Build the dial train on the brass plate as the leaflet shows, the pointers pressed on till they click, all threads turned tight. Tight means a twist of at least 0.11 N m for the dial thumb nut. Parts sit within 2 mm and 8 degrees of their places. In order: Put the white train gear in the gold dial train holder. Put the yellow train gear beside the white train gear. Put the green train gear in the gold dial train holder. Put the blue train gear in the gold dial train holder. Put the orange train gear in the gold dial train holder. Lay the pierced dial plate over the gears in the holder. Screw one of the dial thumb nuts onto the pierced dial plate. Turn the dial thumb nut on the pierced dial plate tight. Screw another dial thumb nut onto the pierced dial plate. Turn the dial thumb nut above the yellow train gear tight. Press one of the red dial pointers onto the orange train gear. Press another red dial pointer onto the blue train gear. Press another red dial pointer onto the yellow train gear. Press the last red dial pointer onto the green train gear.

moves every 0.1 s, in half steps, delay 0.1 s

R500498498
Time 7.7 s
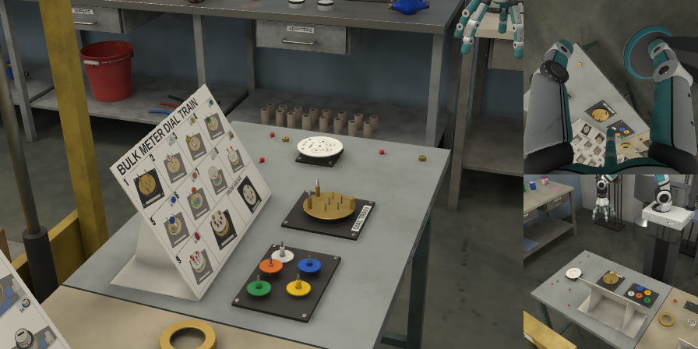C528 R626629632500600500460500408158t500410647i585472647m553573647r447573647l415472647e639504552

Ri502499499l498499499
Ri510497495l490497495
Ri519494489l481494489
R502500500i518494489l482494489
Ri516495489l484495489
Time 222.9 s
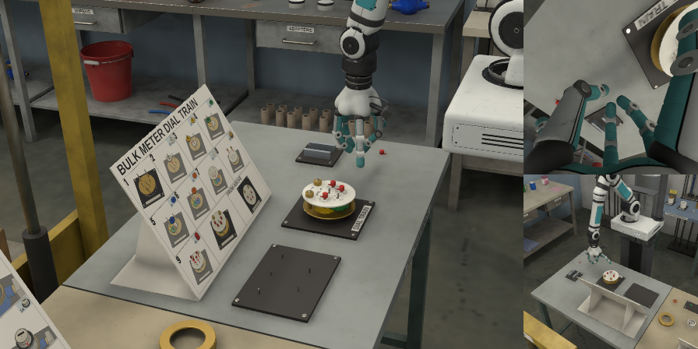C528 R554690635500600500402500521019t500483646i612464629m511514647r490515647l388464630e583532613

R534504560500416500500i500500501
R536506559500416498500
R536506561502416498500
R536506561502418500500i501500499
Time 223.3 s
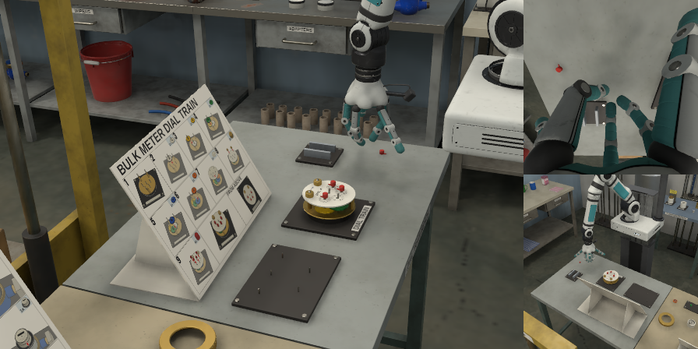C528 R562691650500600499413500451019t500483646i612464630m511514647r490515647l388464630e587534621

R537510567502418500500
R541514570500420500500
R539516569500428500500i502499498
R536520561502442500500
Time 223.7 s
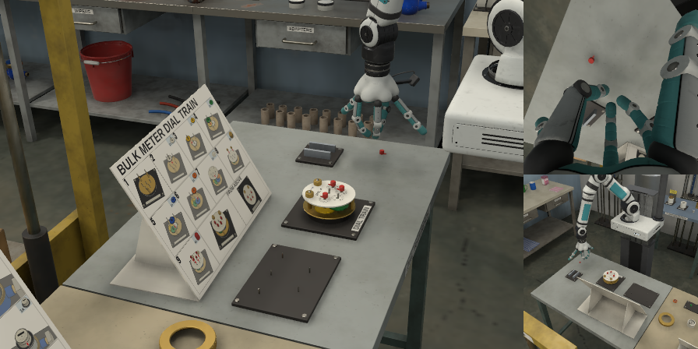C528 R570694665500600499454499411019t500483646i611464631m511514647r490515647l388464630e591538630

R525522545502462500500
R516522524502480500500i501500499
R507516509502492500500
hold
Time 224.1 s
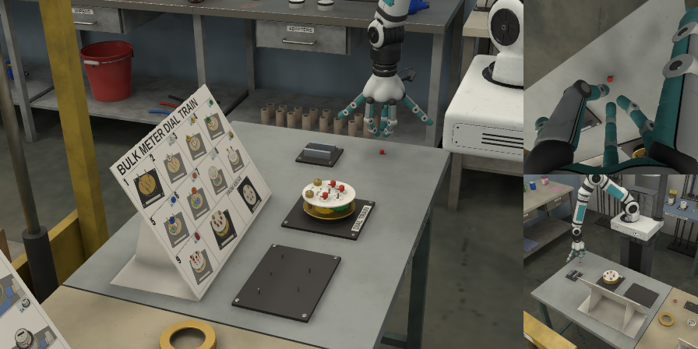C528 R573699672500600500472500404019t500483646i612464630m511514647r490515647l388464630e592543636

hold
R502498498
Ri502499498
hold
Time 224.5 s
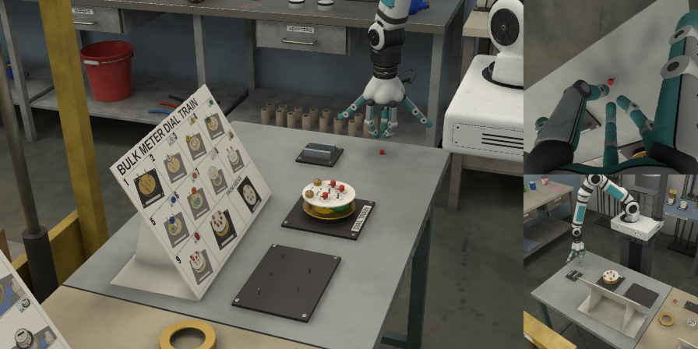C528 R573699672500600500472500404019t500483646i613463629m511514647r490515647l388464630e592543636

hold
Ri500500499
hold
R501498496
hold
Ri502499498
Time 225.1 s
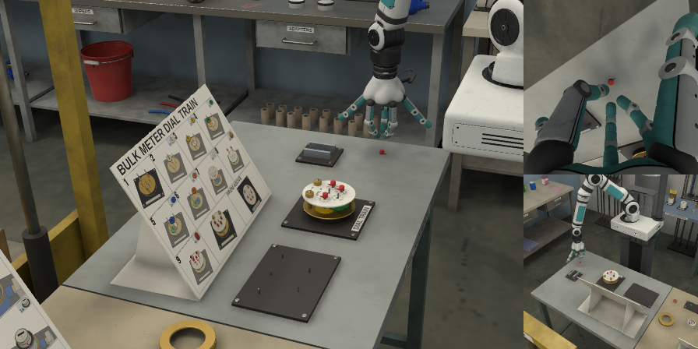C528 R573699671500600500472500404019t500483646i609465633m511514647r490515647l388464630e592543636

Ri502499498
hold
Ri504499496
R502508500
R504522501
R505534503500498500500
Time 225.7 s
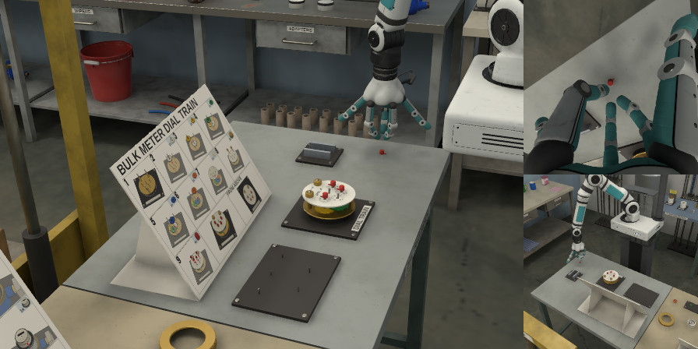C528 R574703672500600500472500404019t500483646i608465633m511514647r490515647l388464630e592545637

R502542502
R502540500
R502530498
R502520498
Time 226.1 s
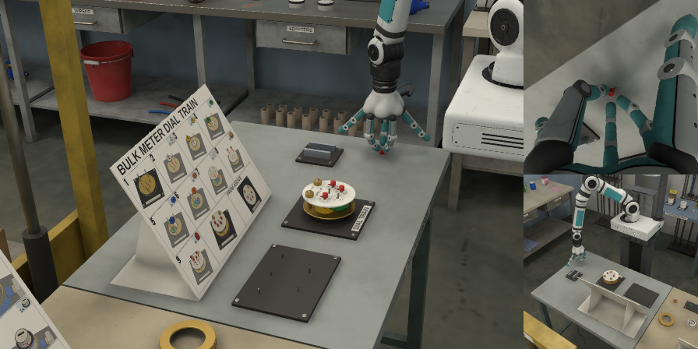C528 R574710672500600500473500404019t500483646i608465633m511514647r490515647l388464630e589551642

R502512498
hold
R500500500
hold
hold
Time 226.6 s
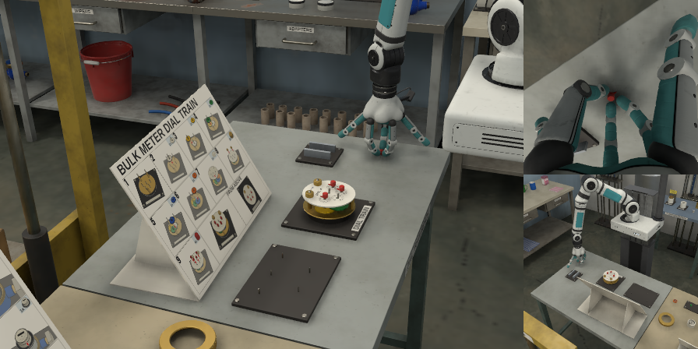C528 R574712672500600500473500404019t500483646i608465633m511514647r490515647l388464630e589553643

R502498498m499500500r500499500l499499499
Rt500504500m497497500r502497500
Rt500505500m497496500r503496500
Rt500505500m497496500r503496500l499500499
Rt500505500m497495500r503495500
Rt500505500m497495500r503495500
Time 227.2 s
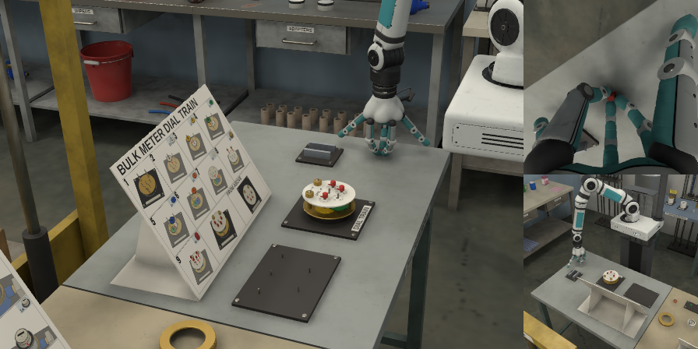C528 R574712672500600500473500404011t500487647i608465633m508511647r492511647l388463630e589553643

Rt500502499m498498499r501498499
Rt500505496i502499498m497496496r503496496l501500501
Ri499500501l504501503
Ri497501502l505502505
